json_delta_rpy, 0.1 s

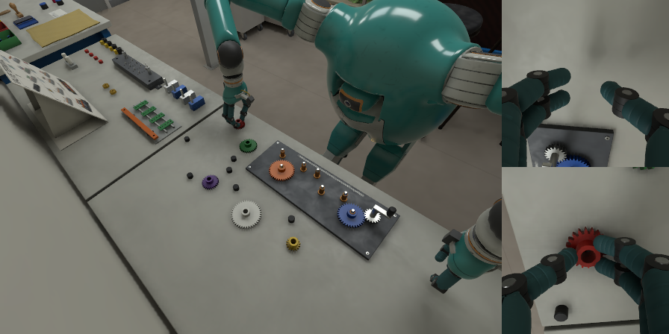R 401 -270 27, 5 1 -100, 99 12 5, 14, tips 0 -15 145, 12 15 147, -12 16 146. L 401 413 72, -6 0 -100, 99 11 -6, 27, tips 0 23 146, 12 -21 147, -12 -22 147. Base. Camera 747 326 639, -32 -52 -79, -77 62 -10

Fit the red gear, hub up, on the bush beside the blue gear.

{"right": {"position": {"x": -0.2, "y": 1.0, "z": 7.0}, "grip": 0.00}}
